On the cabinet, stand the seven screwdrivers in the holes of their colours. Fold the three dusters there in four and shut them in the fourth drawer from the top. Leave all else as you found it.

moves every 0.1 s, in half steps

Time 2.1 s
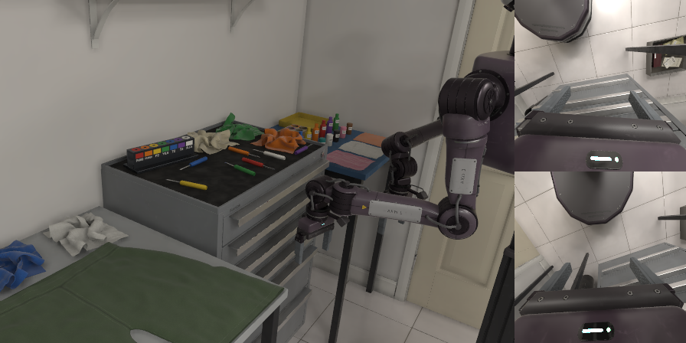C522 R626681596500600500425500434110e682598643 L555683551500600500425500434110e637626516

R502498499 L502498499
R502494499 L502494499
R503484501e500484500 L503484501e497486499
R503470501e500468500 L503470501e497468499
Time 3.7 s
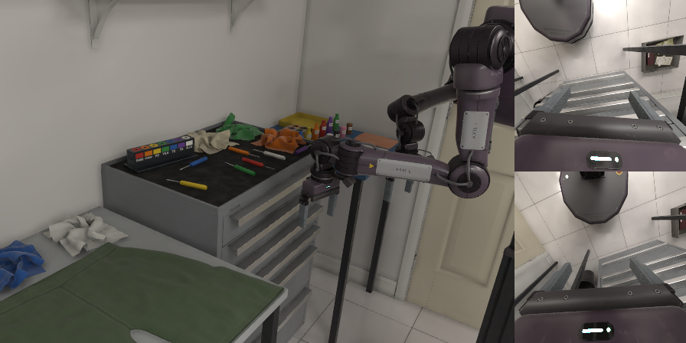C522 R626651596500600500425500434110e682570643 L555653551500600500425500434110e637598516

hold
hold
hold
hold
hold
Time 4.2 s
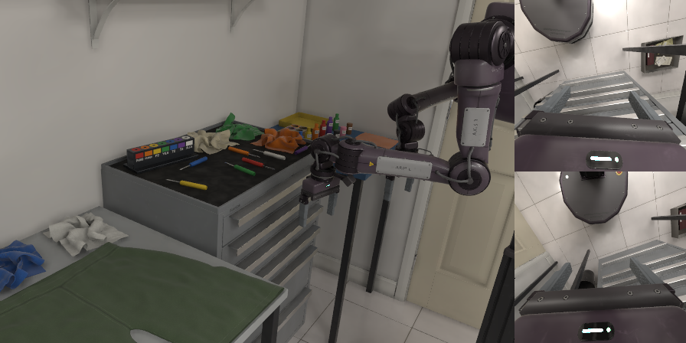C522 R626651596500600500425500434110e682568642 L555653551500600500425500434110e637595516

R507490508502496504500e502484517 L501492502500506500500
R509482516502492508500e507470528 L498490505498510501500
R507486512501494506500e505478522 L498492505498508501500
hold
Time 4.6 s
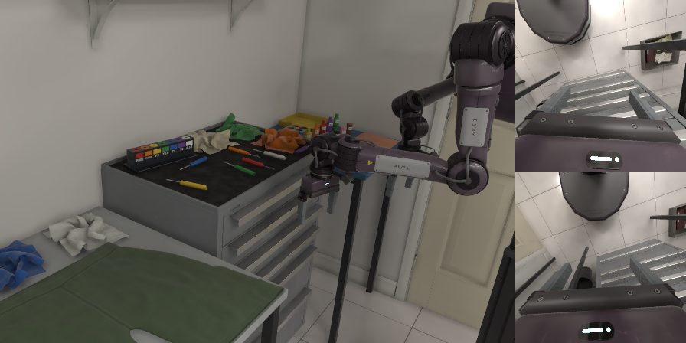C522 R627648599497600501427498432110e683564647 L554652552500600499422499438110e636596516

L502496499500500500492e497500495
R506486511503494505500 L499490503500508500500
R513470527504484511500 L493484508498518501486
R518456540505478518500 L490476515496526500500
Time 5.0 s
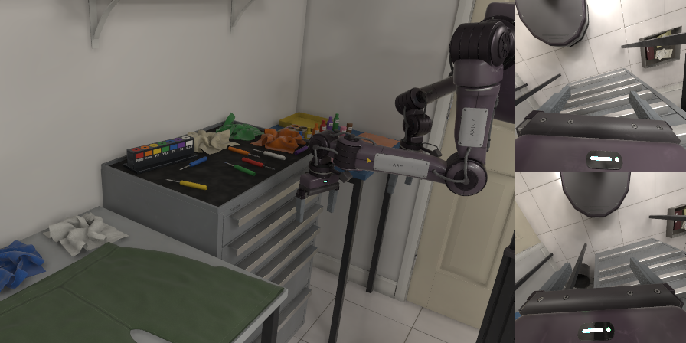C522 R628646600494600502430497429110e686562650 L554651553500600499418500442110e635596516

R521450546506476519500 L489472517496530500483
R522448547507476521500 L487470518496532500500
R521448546507474521500 L486470517496532500494
R518448545507474521500 L488472516496532500500
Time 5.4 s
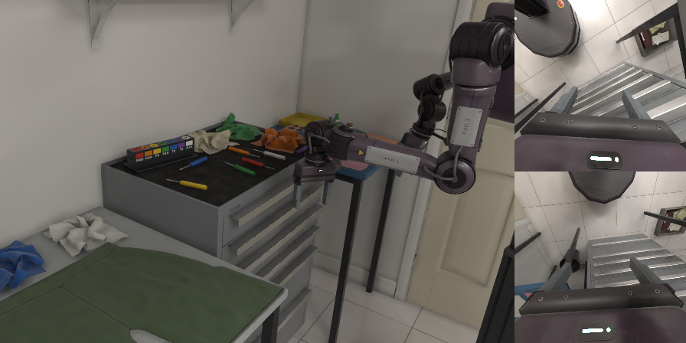C522 R632634612476597504448491415110e703554659 L550644557499600495406498466084e629596518

R518448545505476522500 L488472516496532500493
R520448544507476521500 L486472517496532500500
R521448546507474521500 L486472517495532498494
R520448544507474521500 L485472518496532500500e469498510
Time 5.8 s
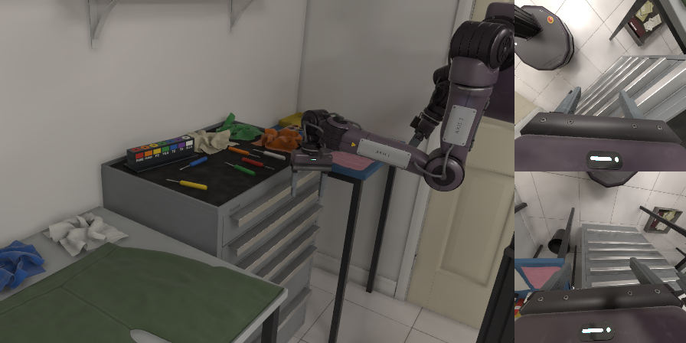C522 R637622622459591503467488406110e727544662 L547638561498600491401497490071e624596522

R518448545507474521500 L485472518496532500493
R520446544507474521500 L485472515496532500500
R519446542507474521500 L485472515496532500494
R519448542507474521500 L485472515496532500500
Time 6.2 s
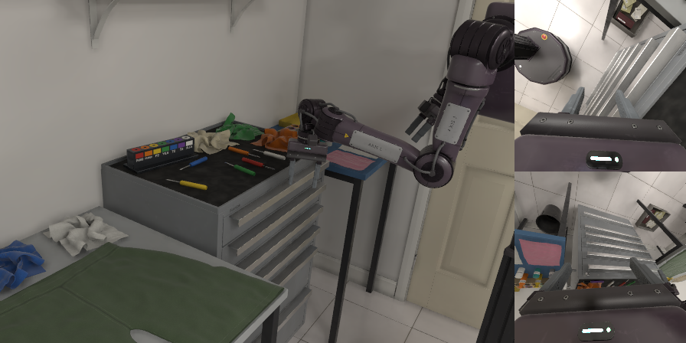C522 R641611633445584498488490401110e749533656 L543632565495599488401497516058e619596525

R519448542507474521500 L484472516496532500494
R521446541507474521500 L484472516496532500500
R521446541507474521500 L485472515496532500495
R519452538506478519500 L487476514496530500500
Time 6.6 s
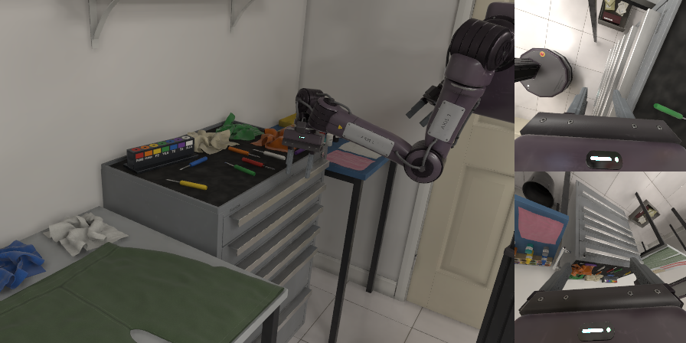C522 R645599643433574490509495401110e763524646 L540626569492599486408498540047e614594529

R515460531504482516500 L489480513497524499500
R510468522504486511500 L490484508497518499500
R508476514503488510500 L493488504498514501500
R507486508 L496494502500508500500
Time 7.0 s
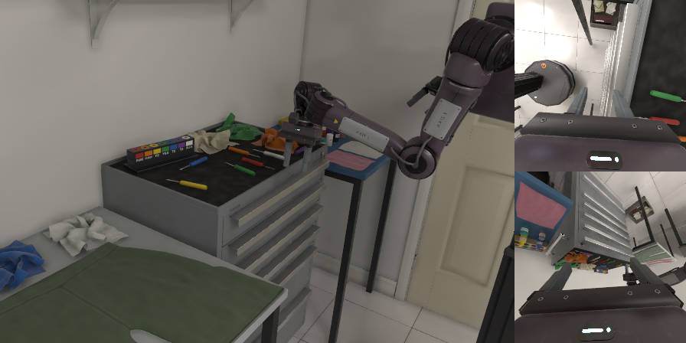C522 R648592649428567484522500402110e768521642 L537622572490598485416500554047e612593531

L497496499500502500497
L501498497500500500497
L501500497500500500497
hold
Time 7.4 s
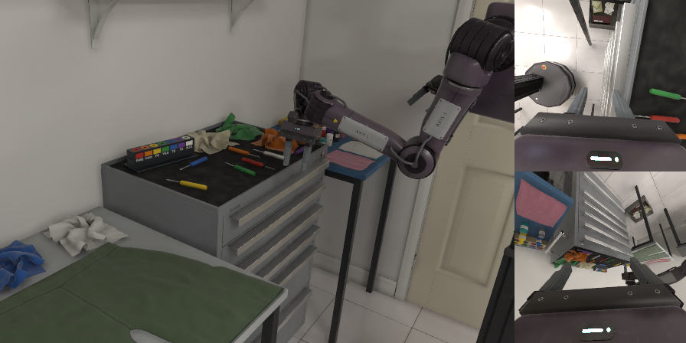C522 R648591649427567483522500402110e768521641 L537622572490598485416500555044e611593532

hold
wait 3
R500498496 L500498496
R499498494 L502498495
L502498495
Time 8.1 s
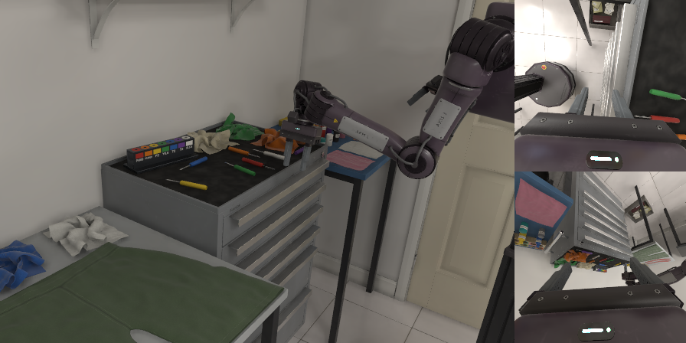C522 R648591649427567483522500402110e768521641 L537622572490598485416500555044e611593532

hold
hold
hold
B503501500
B509505500
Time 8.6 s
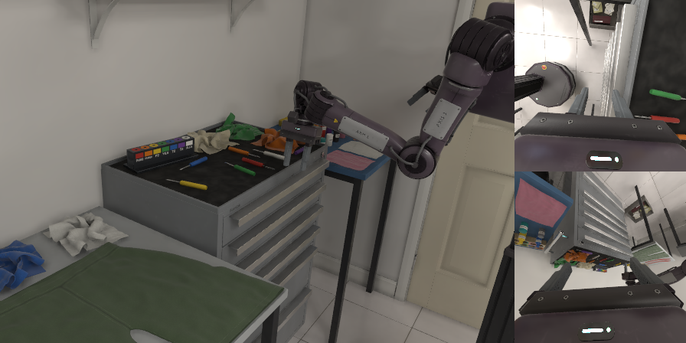C522 R648591649427567484522500402110e768521642 L537622572490598485416500555044e611593532

B517509500
B524513500
B531516501
B538519501
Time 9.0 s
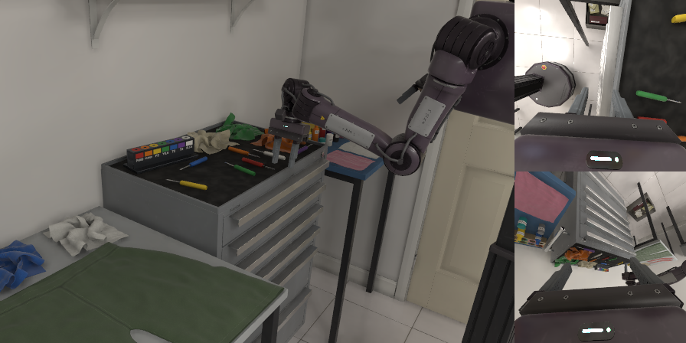C522 R639591652427567484522500402110e757521646 L529622575490598485416500555044e600593536

B543522501
B546524500
B548525500
B549525501
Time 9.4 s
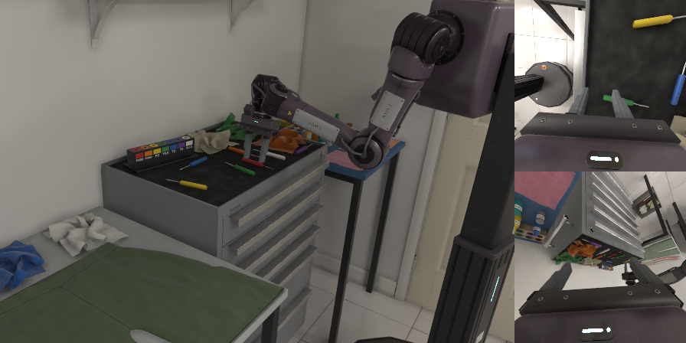C522 R615591661427567483522500403110e736521654 L505622584490598485416500554044e579593544

B549525501
B547524501
B545523500
B541521500
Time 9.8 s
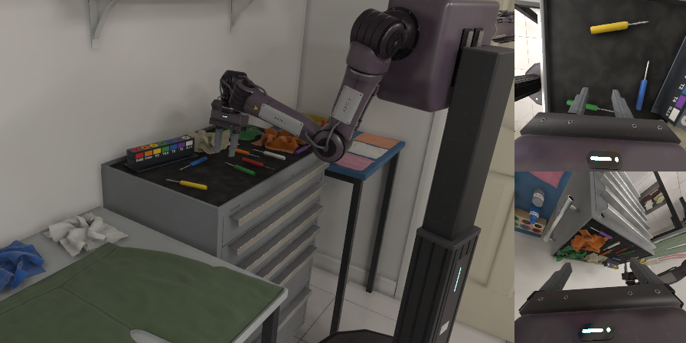C522 R592591670428567483523500403110e713521663 L482622593490598485416500554044e557593553

B536518500
B530515501
B523512501
B515508500
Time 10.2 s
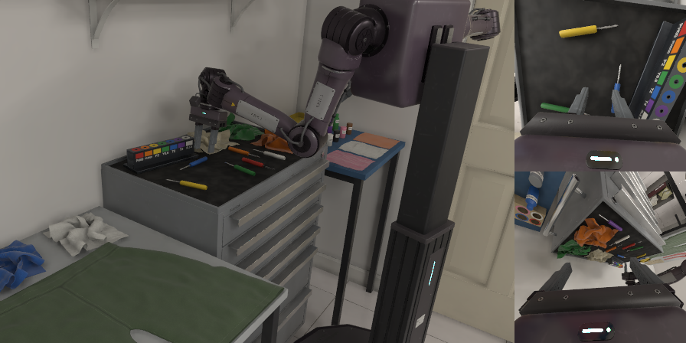C522 R578591676428567483523500403110e699520669 L467622598490598485416500554044e543593559

B507504500
hold
hold
hold
